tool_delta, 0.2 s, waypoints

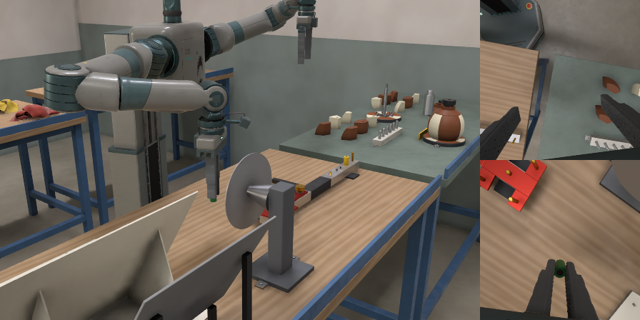R -75 518 1205, -1 100 -1, -21 -1 -98, 17. L 257 278 2000, 0 100 0, 31 0 95, 128. Base. Camera 648, 0 33 94, 100 1 0

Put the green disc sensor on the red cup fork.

R560447498501501500483 L500500500500500500500 B500500500
